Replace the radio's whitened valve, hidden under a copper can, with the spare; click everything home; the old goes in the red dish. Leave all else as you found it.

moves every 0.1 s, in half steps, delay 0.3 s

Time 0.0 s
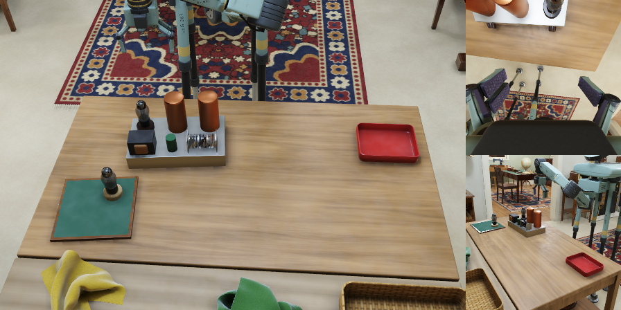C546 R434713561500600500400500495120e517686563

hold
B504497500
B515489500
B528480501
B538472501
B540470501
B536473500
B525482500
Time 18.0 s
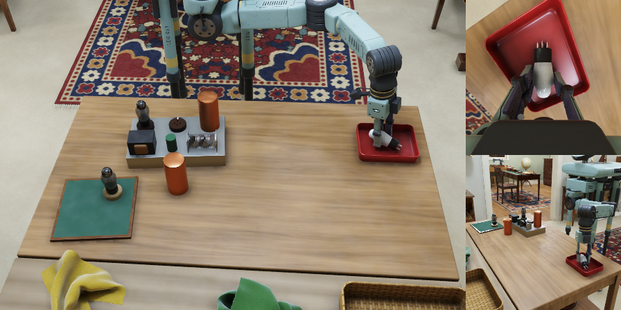C546 R595758515512599492447500415036e560713604

hold
hold
hold
hold
R496486502
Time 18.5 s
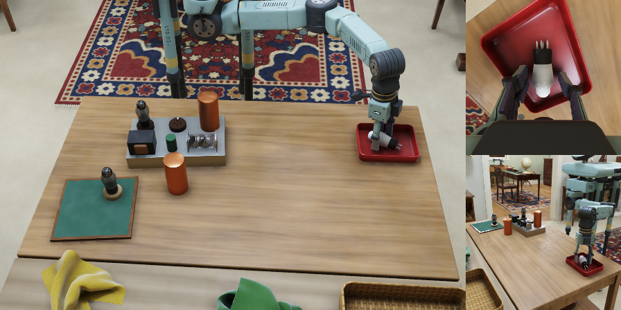C546 R595759515509599495447500415056e560714602

R494470504
R486444505
R476428504
R458426501500502500500e496472498
R438440494500506502500e494472502
R419462485502514502500e492464497
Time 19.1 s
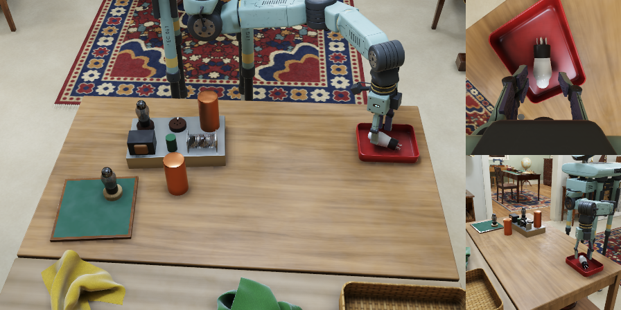C546 R593752516509599494447500415056e560711603

R403478478502520502500e490462495
R394488473502522502500e493478488
R394492473502520502500
R390492471502520502500
R388492473502520502500
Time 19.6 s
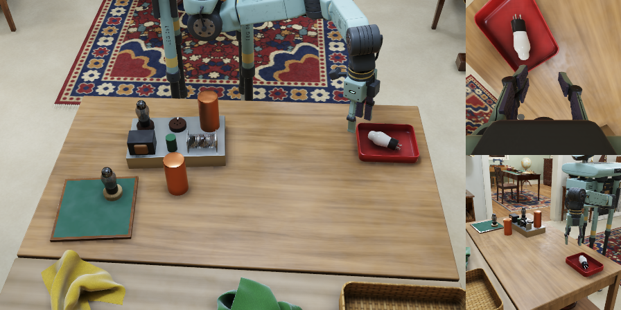C546 R574740512508599494438500421056e558702603

R390490473502520502500
R394490473504518502500
R394492473504518502500
R390492473502520502500
R390490473500520502500
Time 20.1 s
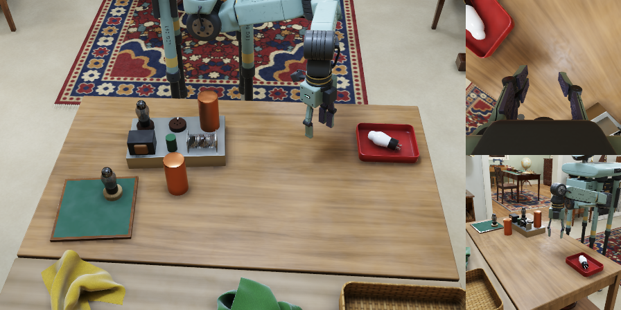C546 R546738505507600494425501433056e556699596

R392490473502518502500
R392490473502518502500
R390490473502520502500
R394490473502520502500
R394490473502520502500
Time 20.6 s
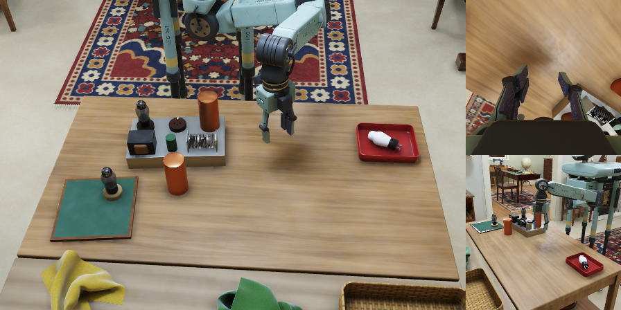C546 R518735498505600496415502447056e550697583

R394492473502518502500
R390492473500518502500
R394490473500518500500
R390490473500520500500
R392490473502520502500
